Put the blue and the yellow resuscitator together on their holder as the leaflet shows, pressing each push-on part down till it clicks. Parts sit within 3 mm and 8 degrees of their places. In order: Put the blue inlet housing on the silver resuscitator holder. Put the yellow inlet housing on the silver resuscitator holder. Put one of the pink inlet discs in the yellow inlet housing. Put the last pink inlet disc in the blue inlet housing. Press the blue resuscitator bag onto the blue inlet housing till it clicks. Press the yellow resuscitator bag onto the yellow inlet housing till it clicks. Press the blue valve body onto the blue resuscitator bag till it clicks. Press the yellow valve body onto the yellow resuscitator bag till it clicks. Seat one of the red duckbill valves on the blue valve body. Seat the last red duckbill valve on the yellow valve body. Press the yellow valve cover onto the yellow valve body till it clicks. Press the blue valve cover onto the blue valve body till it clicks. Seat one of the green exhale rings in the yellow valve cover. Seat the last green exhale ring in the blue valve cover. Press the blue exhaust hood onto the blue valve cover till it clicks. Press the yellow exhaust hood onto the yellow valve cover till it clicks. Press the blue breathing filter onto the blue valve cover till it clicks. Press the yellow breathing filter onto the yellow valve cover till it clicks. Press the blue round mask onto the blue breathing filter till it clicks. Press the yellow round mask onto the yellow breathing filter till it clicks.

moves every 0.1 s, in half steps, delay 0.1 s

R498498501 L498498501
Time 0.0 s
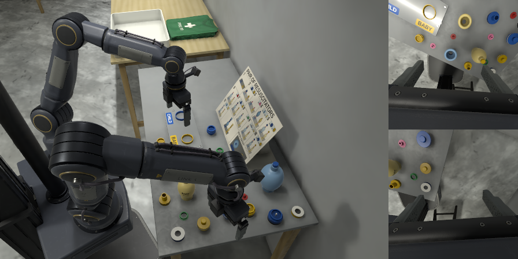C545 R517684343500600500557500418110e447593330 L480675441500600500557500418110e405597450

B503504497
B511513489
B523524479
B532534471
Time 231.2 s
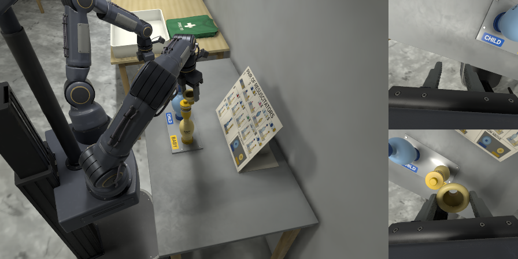C545 R490673469507599508572500431060e472600388 L437703549500600500544500410042e391595508

R473512545
R481526532502500499500
R489530516
R495524505
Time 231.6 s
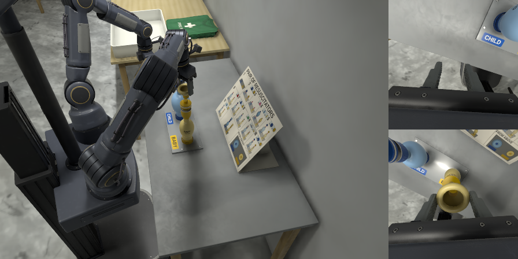C545 R485676478508599508572500431060e472602396 L437703549500600500544500410042e391595508

R498512499
hold
hold
hold
R497502495
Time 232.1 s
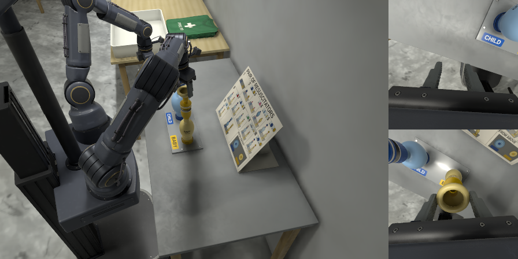C545 R485679479508599509572500431060e472603398 L437703549500600500544500410042e391595508

R497506495
R497506497
R499504498
R500502500
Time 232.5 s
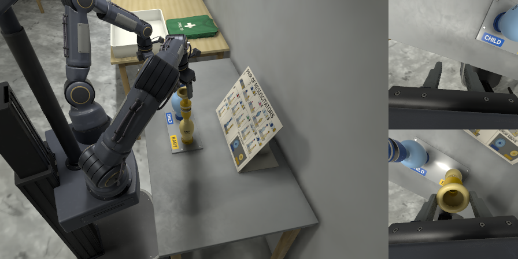C545 R484680479508599508572500431060e473603398 L437703549500600500544500410042e391595508

R504500501498500501500
R503500503495500505500
R501504502492500508500
R500506500491500510500
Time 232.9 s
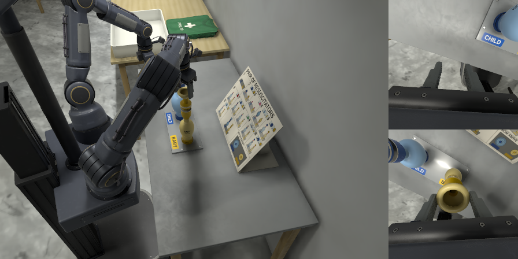C545 R485680479506600506572500431060e473604399 L437703549500600500544500410042e391595508

R501506498489500511500
hold
hold
hold
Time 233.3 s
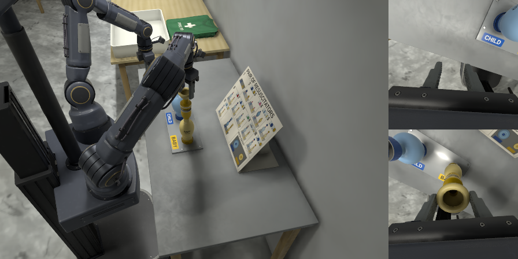C545 R485681480500600500572500431060e476607403 L437703549500600500544500410042e391595508

R499508498
R499518498
R499522498
R499518498
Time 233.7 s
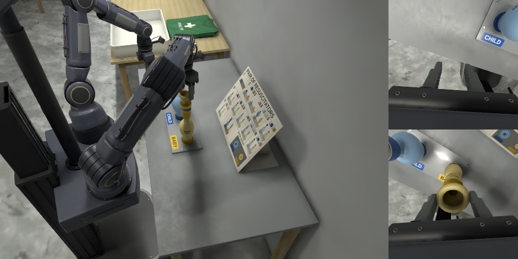C545 R485684480500600500572500431060e476607404 L437703549500600500544500410042e391595508

R499520498
R501524496
R501524496
hold
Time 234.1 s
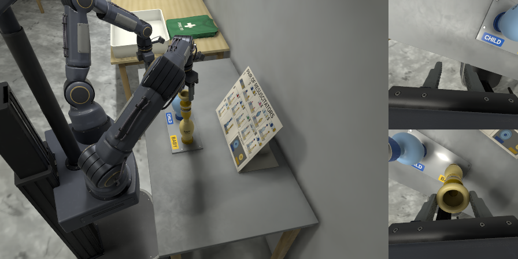C545 R485684480500600501572500431060e476607404 L437703549501600500544500410042e392595508

R499510496
R500498494
R499490496
R497484495
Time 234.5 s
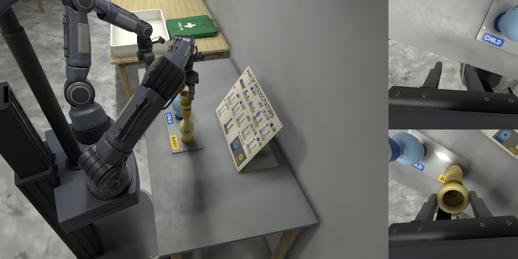C545 R485684480500600500572500431060e476607404 L437703549500600500544500410042e392595508

R497484497
hold
hold
hold
R499504496
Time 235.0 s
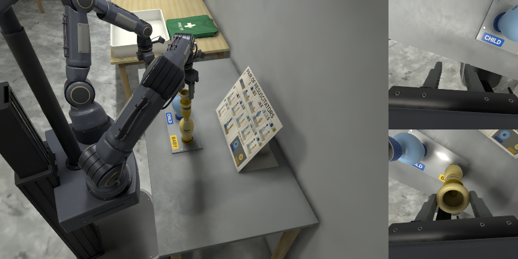C545 R485682480500600500572500431060e476607403 L437703549500600500544500410042e391595508

R499508496
R499508496
R499504498498500499513
R499502498
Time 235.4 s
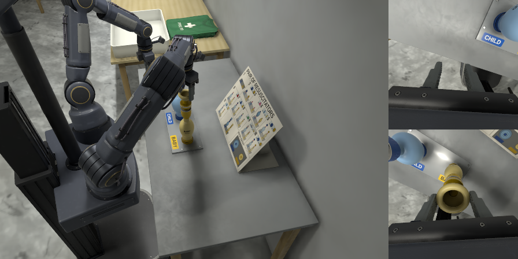C545 R485684480500600500572500431060e476607404 L437703549500600500544500410042e391595508

Re508508502
hold
hold
hold
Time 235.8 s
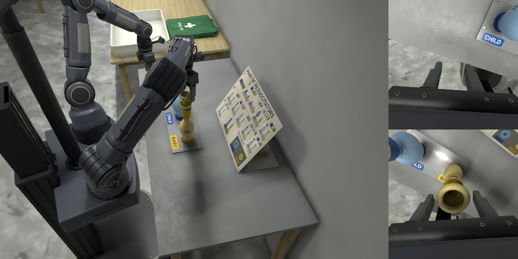C545 R485684480500600500572500431073e477608404 L437703549500600500544500410042e391595508

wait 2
R499486498
R499470496
R500456492
R502450484
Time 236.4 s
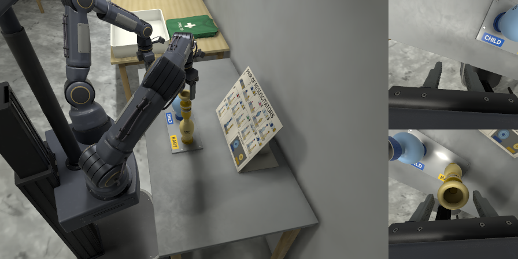C545 R485680479500600499572500431073e476607403 L437703549500600500544500410042e391595508

R505454468
R508464448
R510488426
R513508414
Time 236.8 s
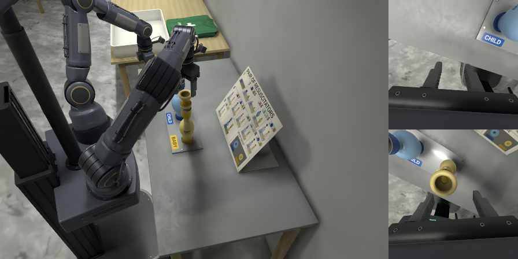C545 R487672472500600500572500431073e474603397 L437703549500600500544500410042e391595508

R515532407
R514550402
R513562408
R513568414500500500500
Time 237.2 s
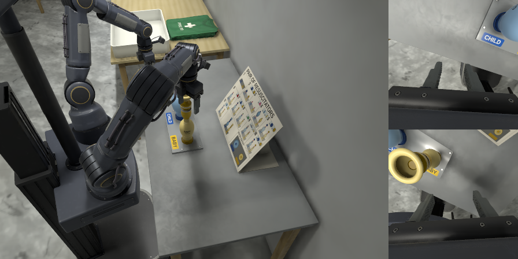C545 R490680453500600500572500431073e471600382 L437703549500600500544500410042e391595508

R511560428
R509548444
R504534462
R502520476
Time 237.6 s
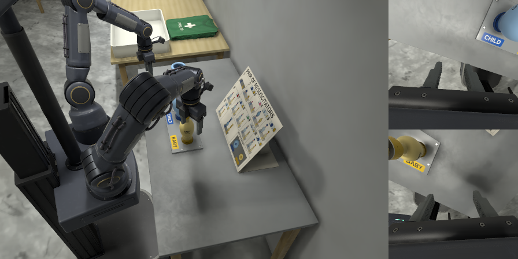C545 R492692439500600500572500431073e469599374 L437703549500600500544500410042e391595508

R501508488
hold
hold
R498498499
